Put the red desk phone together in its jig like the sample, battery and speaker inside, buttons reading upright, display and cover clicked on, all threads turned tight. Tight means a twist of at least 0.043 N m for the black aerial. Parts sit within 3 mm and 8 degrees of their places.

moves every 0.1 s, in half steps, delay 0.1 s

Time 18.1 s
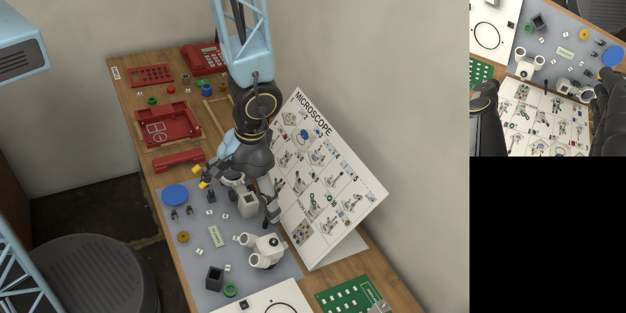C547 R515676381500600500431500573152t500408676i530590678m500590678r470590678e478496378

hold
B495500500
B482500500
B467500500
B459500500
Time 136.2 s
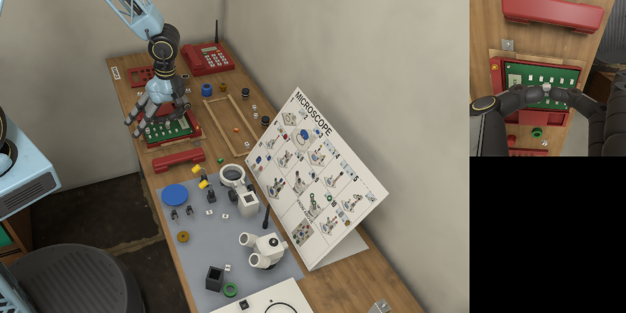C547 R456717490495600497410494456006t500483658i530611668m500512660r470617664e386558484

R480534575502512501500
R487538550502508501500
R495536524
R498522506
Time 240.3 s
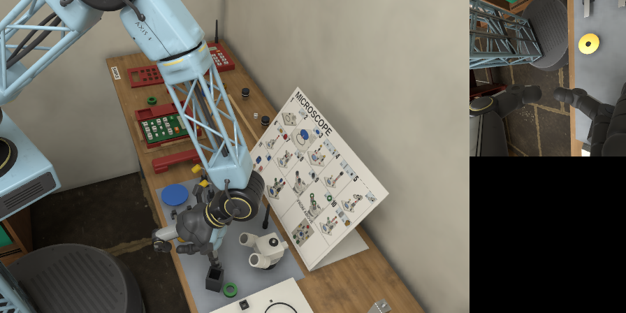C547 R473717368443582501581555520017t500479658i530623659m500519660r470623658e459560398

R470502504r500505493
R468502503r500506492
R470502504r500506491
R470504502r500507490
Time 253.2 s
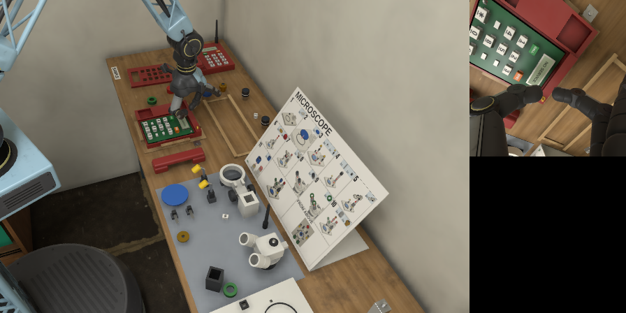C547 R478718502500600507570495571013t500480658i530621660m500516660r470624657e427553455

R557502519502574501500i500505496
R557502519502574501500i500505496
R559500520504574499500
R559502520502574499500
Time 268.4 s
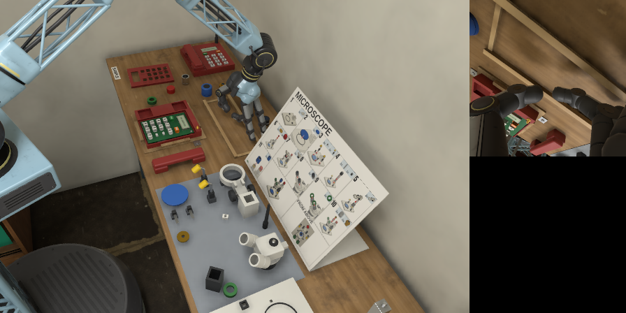C547 R509727510469595505576528441013t500481658i530628654m500517661r470621660e444588476

R481504528i500495505
R483504530i500493506
R487504530i500492507
R489504530i500492507
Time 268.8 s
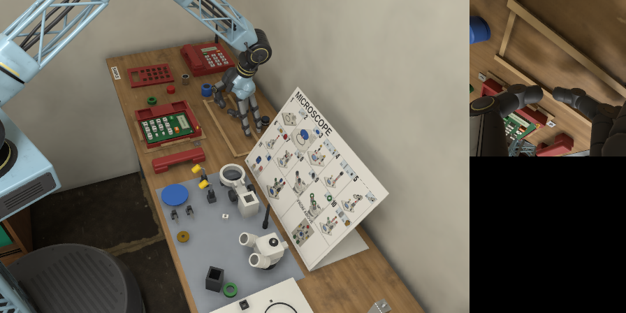C547 R506727516470595505576527441013t500481658i530626655m500517661r470621660e441588478

R487504530i500493507
R486504531
R489504530
R493504523
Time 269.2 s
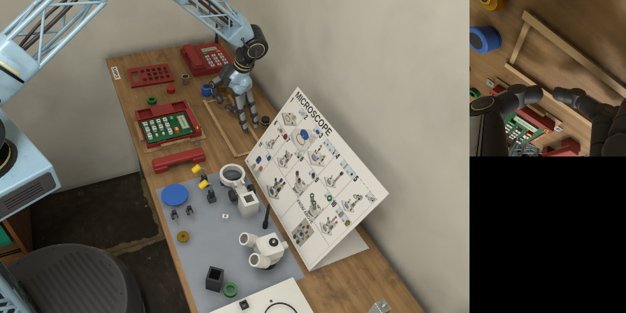C547 R503727522470595505576527441013t500481658i530626656m500517661r470621660e439589481

R495504517i500493506
R496504513
R497506511
R498506508
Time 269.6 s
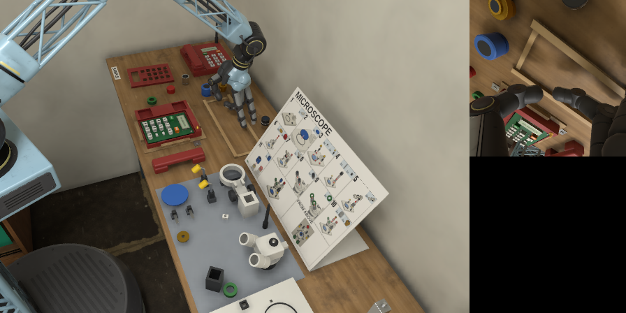C547 R503727525470595505576527441013t500481658i530624658m500517661r470621660e439590482

hold
Ri500495504
hold
R500494500t500497500m500503500
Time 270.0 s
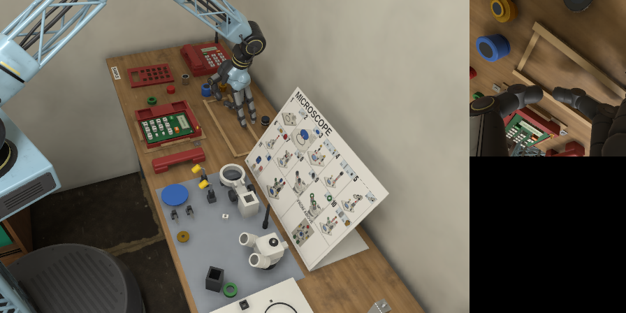C547 R502727525471595505576527441013t500481658i530624657m500517661r470621660e439590482

R500472500
R510450495499510502500i500497503
R532438483496528493500i500502499
R552454474491544483500i500504497
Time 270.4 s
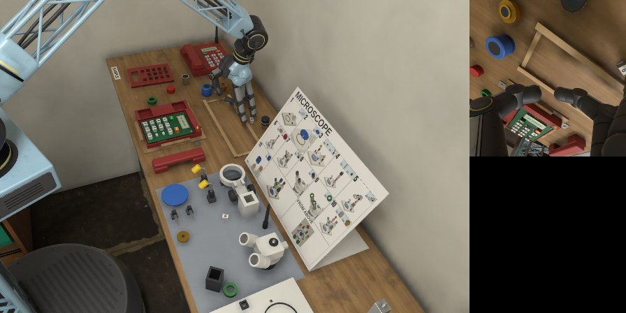C547 R505718524472596507571525434018t500478658i530621660m500520661r470621660e437585480

R563486471486556477500i500503497
R567516470482560476500r500505496
R571528471480562477500i500502498
R569532471477558479500r500503497
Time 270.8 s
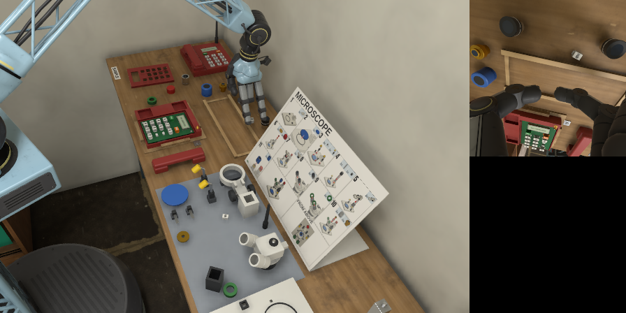C547 R519718517490599503540506408019t500478658i530624658m500520661r470624657e433587484

R562532475478552483500
R550534479481542486500
R535536487488528492500e498558529
R519530493493516496500e501542519
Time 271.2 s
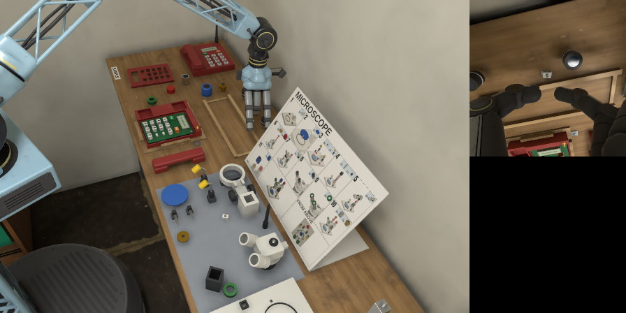C547 R530725513498600491510492401019t500478658i530625657m500520661r470625656e433599491

R507516498497506497500
hold
hold
R498500499
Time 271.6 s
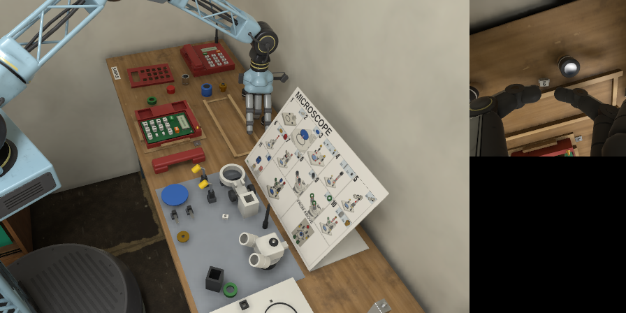C547 R531727512500600490507490401019t500478658i530625657m500520661r470625656e433602492

R498506499
R496514501498500499500
R495522503496500499500
R493524502494500498500
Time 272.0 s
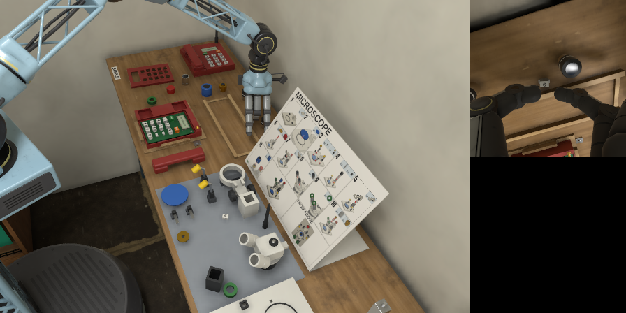C547 R530730512500599489507489401019t500478658i530625657m500520661r470625656e433603493

R495524503
R498522501
R500518500
R500516500501502498500
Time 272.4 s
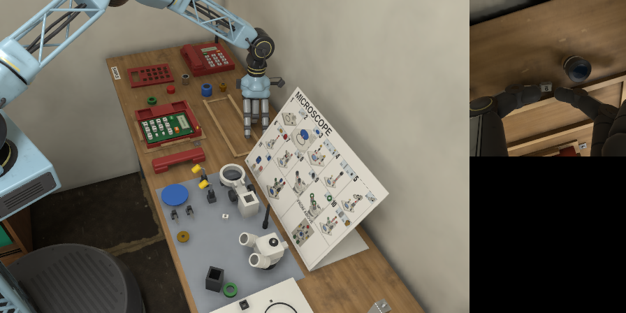C547 R530734513500599487507487401019t500478658i530625657m500520661r470625656e433607495

R500514500
R500508500500500500500
hold
hold
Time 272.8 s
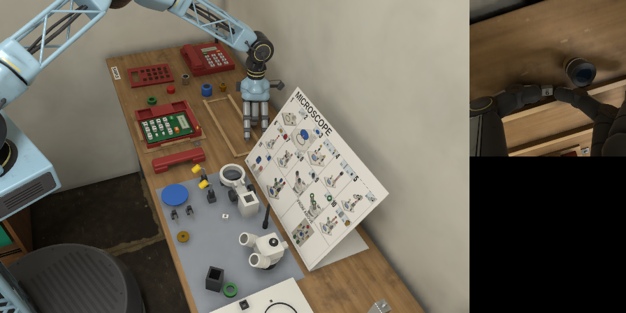C547 R530736513501599487506487401019t500478658i530625657m500520661r470625656e433608495

hold
R500498500t500503500m500496499
R500496500t500505500m500494499
R500496500
Rt500504500m500495500
Rt500501500m500495500
